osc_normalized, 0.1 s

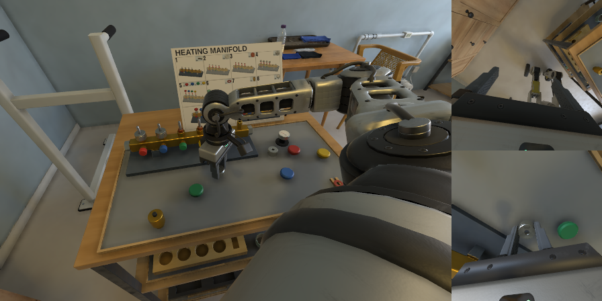R 367 -318 840, 0 0 -100, -28 96 0, 31. L 364 275 1073, 0 0 -100, 0 -100 0, 110. Base. Head -47 43. Camera 97 -60 1270, 50 -53 -69, -73 -69 0

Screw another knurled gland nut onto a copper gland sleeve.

[0.030, -0.001, 0.074, -0.002, 0.001, 0.313, 0.54, 0.000, 0.000, 0.000, 0.000, 0.000, 0.000, -1.00, 0.000, 0.000, 0.000, 0.000, 0.000]
